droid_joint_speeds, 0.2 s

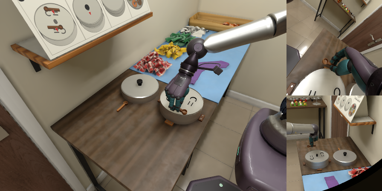R joints 79 70 79 117 -40 52 -68, 399 -23 961, 0 0 -100, 11 99 0, 5, tips 15 36 124, 24 56 126, 6 57 125, -10 42 56, -22 42 51. Torso joints 743. Base. Camera 226 444 1465, 44 -60 -67, -82 -57 -3

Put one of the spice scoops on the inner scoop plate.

[0.15, -0.19, -0.10, 0.08, -0.06, -0.46, 0.53, 1.00, 0.000, 0.000, 0.000, 0.000, 0.000, 0.000, 0.000, 0.000, 0.000, 0.000, 0.000, 0.000, 0.000, 0.000, 0.000, -0.002, 0.000, 0.000, 0.00]
